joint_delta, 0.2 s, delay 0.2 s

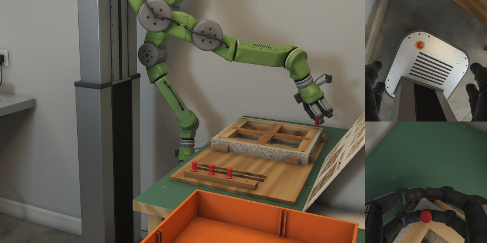R joints -34 31 28 24 17 -59 105, 645 181 900, 43 30 -85, 56 -83 -1, 0, tips 18 -8 130, 18 5 130, -18 12 131, -18 -13 130. L joints -2 -25 -4 69 27 -42 116, 138 154 570, 6 -17 -98, 43 -89 18, 126, tips 18 74 147, 18 -74 147, -18 -74 147, -18 74 147. Torso joints 807. Base. Camera 815 -1371 1308, -40 87 -28, 91 42 2

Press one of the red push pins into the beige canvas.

R500520475489494520494500t500502499i500497498m500496498r500504498 L501500500500500500499500r500500500 B500500500
